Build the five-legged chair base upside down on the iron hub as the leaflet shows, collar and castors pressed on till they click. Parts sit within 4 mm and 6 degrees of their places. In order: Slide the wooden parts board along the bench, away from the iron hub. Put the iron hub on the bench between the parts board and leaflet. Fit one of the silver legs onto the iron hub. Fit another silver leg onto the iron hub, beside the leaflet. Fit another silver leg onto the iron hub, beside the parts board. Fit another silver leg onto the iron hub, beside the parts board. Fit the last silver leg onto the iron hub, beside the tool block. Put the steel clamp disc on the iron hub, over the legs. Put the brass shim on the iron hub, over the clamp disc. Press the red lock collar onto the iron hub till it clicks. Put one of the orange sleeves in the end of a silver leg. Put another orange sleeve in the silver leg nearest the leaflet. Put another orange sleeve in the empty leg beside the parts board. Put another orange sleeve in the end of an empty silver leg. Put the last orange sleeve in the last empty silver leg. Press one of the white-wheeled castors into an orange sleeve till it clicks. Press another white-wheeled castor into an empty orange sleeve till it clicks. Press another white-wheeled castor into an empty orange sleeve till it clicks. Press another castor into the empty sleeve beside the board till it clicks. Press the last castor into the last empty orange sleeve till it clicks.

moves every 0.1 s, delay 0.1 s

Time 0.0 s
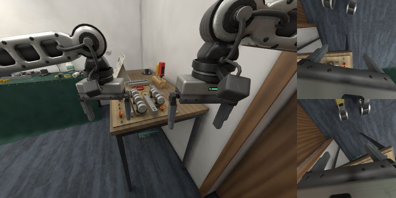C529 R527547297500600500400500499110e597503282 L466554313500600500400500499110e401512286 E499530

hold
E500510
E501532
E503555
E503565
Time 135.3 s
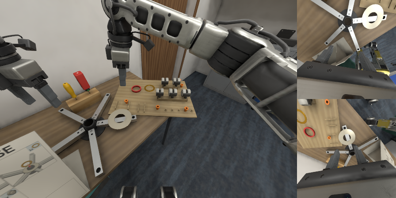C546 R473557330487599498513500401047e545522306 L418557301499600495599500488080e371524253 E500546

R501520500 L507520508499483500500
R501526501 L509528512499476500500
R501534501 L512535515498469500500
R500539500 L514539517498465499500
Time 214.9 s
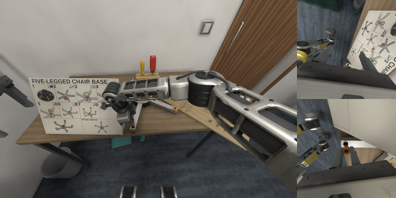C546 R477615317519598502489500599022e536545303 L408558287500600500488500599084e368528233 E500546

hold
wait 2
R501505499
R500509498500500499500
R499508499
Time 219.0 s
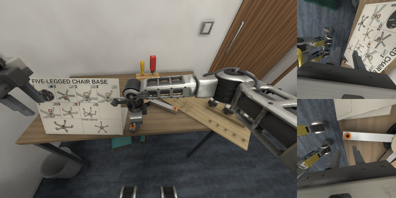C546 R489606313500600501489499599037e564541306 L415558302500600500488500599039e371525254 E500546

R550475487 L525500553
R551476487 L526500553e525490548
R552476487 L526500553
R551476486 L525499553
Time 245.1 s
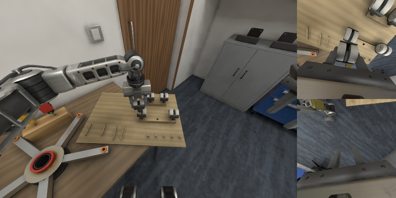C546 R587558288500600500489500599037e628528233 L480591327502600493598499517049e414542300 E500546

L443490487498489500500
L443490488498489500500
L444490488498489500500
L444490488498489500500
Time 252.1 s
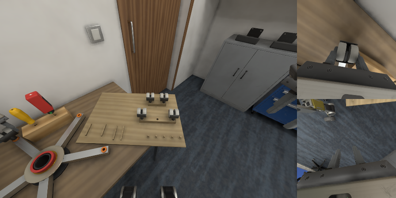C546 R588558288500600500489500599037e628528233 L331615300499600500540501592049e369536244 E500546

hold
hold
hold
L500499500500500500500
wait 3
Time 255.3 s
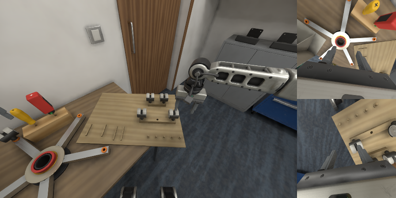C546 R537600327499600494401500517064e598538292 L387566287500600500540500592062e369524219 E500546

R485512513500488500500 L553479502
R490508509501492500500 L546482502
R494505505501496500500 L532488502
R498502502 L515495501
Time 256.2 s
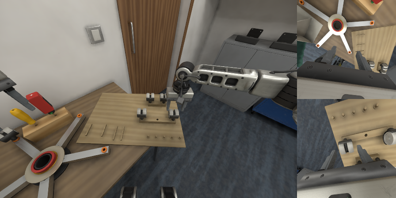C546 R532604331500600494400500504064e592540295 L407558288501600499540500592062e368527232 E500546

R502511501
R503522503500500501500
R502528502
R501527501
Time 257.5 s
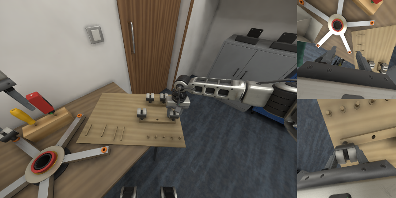C546 R533619332499600494400499504049e591547295 L407558288501600499540500592062e368527232 E500546

R500498500500500500490
R500489500500500500490
R500478502501501499500
R504470507503508499500
R510467514506517499500
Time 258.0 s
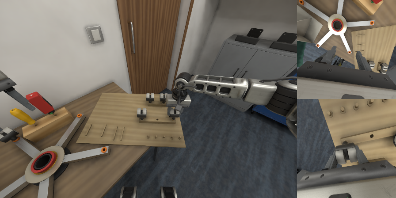C546 R533613333500600495400500505049e592543295 L407558288501600499540500592062e368527232 E500546

R515474520509525498500
R517484522510529497500
R516492520508527496500
R513495516506521497500
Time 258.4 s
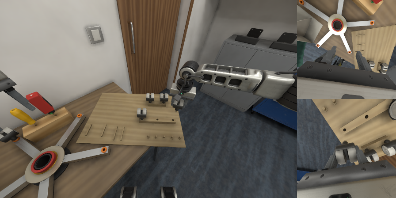C546 R540603341504600507409500542049e595539294 L407558288501600499540500592062e368527232 E500546

R507497509504512498500
hold
R500500500
hold
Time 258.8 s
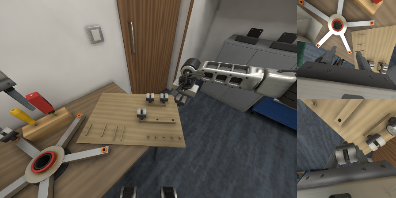C546 R542602344508599511417500555049e595539294 L407558288501600499540500592062e368527232 E500546

hold
R500500500
B498500504
B492500514
B483500528
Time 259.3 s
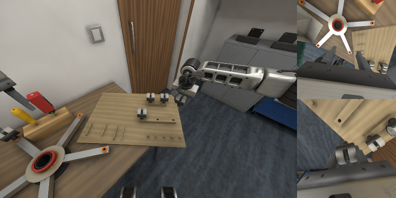C546 R542603344507599511416500555049e594539293 L407558288501600499540501592062e367527232 E500546

R499498499 L499500498 B474499543
R498498499 B466498556
B461498565
L500500498 B458497570
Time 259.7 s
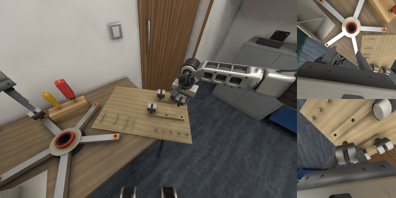C546 R542603344508599511416500555049e594539294 L407558288501600499540500592062e368527232 E500546

B457497572
R500500500 B458497570
B462498565
B467498557
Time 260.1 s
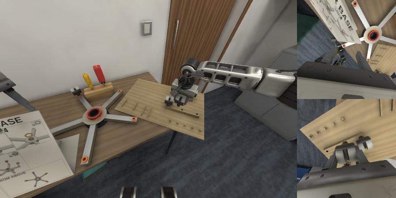C546 R542602345508599511416500555049e594539295 L407558287501600499540500592062e368526232 E500546

R501500500 B473499546
B480499533
L501500502 B489500518
R501501501 B500500509
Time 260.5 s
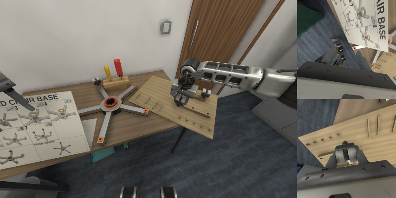C545 R542602345508599511416500555049e594539295 L407558288501600500540500592062e368527232 E500546

R502501501 B513500515
R501501501 B525500530
L499500501 B536502547
R498500501 B544503559
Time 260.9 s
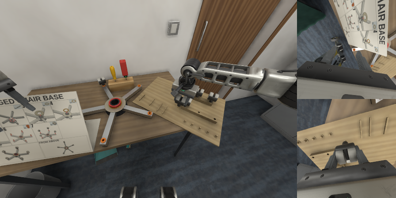C546 R542603344507599511416500555049e594539294 L407558288501600499540500592062e367527232 E500546

R498500501 B550503567
L499501500 B552503570
B551503568
B547503562
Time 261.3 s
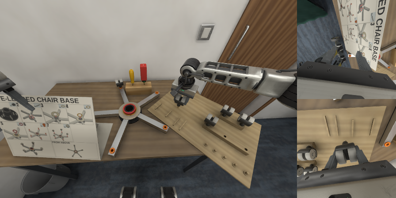C546 R542603344508599511416500555049e594539294 L407558287501600499540500592062e368526231 E500546

B539502552
B529501539
L501499499 B517501523
hold
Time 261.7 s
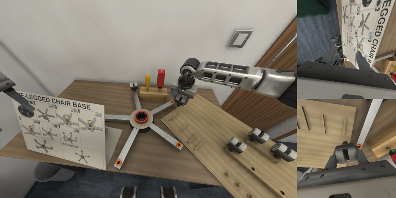C546 R542603344508599511416501555049e594539294 L407558287501600499540500592062e368526231 E500546

R501499499 L501499500
hold
hold
R500500500
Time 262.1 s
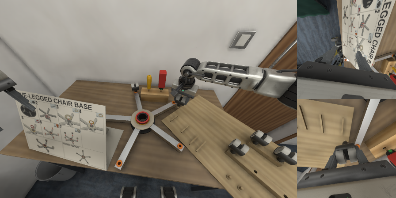C546 R542603344508599511416500555049e594539294 L407558288501600499540500592062e368527232 E500546

hold
hold
hold
R501501515501509499500
R502502530502519498500
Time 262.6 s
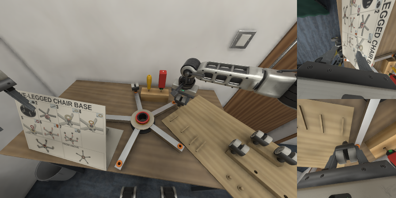C546 R543603347509599511419500559049e593539295 L407558288501600499540500592062e368527232 E500546

R502505539503525498500
R503509540503526498500
R503512530502519498500
R501513516502510498500
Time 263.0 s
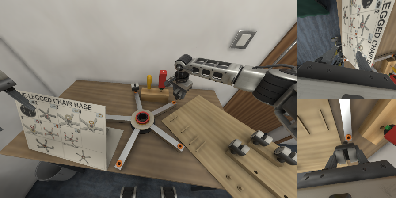C546 R544606362515598509444501583049e580541301 L407558288501600499540500592062e368527232 E500546

R500508506502504499500
hold
hold
R500500500
hold
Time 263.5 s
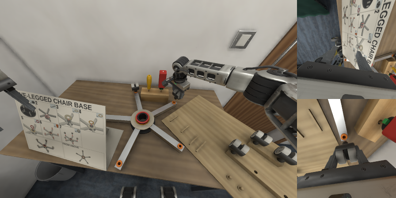C546 R544609363516598511447500584049e579542302 L407558288501600499540500592062e368527232 E500546

hold
R497503497
R494506494
R495506495
R497503498
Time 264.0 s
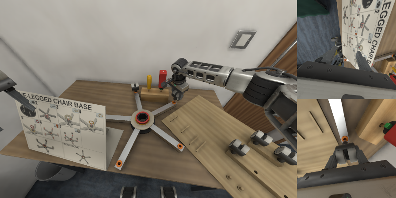C546 R542610362517598511446500584049e578543301 L407558288501600499540500592062e368527232 E500546

R498502499
R498502498
R498502498
R499502499500500501500
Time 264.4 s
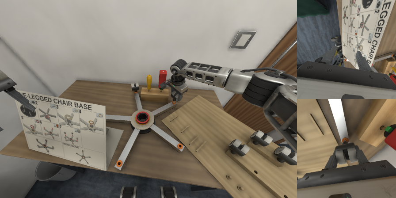C546 R541611361516598511446500584049e578544301 L407558288501600499540500592062e368527232 E500546

R501501501498500504500
R503502502495500508500
R505505503494500511500
R505506503494500511500
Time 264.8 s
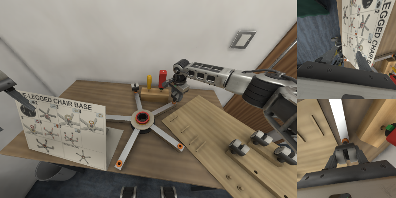C546 R542613362506600505446499584049e579545301 L407558288501600499540500592062e368527232 E500546

R503504502496500507500
hold
hold
R500499500
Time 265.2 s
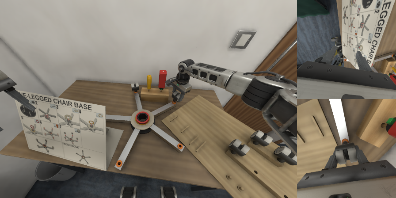C546 R543614362500600501446499584049e579546301 L407558288501600499540500592062e368527232 E500546

R500500500
R500505500
R500511500
R501513500
R501511500
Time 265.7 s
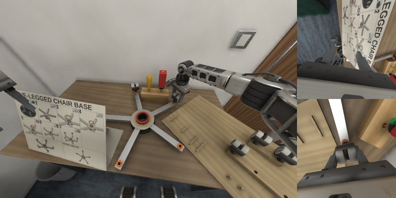C546 R543616363500600501446499584049e578547301 L407558288501600499540500592062e368527232 E500546

R501515500
R501517500
R501517500
hold
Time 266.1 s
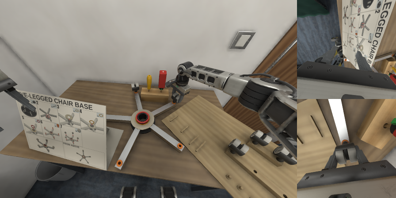C545 R543617363499600501446499584049e578548302 L407558288501600500540500592062e368527233 E500546

R501517500500500499500
hold
hold
R501511500
R501505500
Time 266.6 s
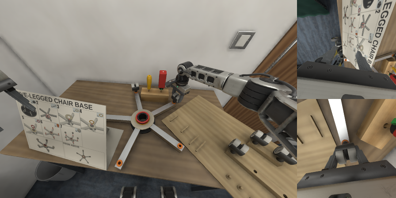C545 R543616363500600501446499584049e578548301 L407558288501600499540500592062e368527233 E500546

R501502500
R500500500
R500498501
R500497501
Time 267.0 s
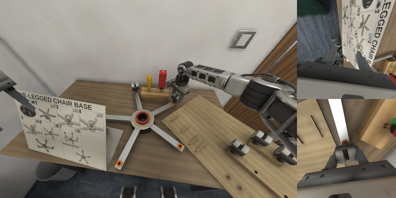C546 R543616362500600501446499584049e578547301 L407558288501600499540500592062e368527232 E500546

R500497501
hold
hold
R501499501500501500515
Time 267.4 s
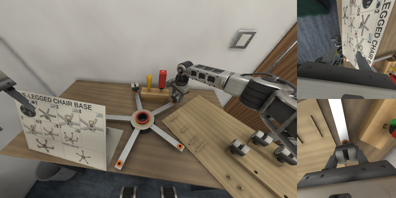C546 R543616363501600501446499584049e578547301 L407558288501600499540500592062e368527232 E500546

hold
hold
R499500499
R499498499
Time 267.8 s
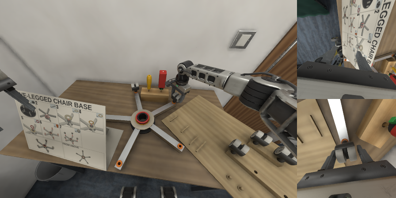C546 R543616363501600501447499585064e578547301 L407558288501600499540500592062e368527232 E500546

R500487499499500501500
R502475499498500501500
R509464496
R519460492
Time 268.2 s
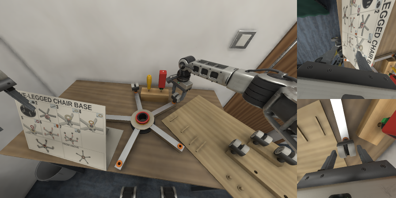C546 R544606362500600500447500585064e581542300 L407558288501600499540500592062e368527232 E500546

R535471485
R547487478499500501500
R554499475
R555503475499500501500
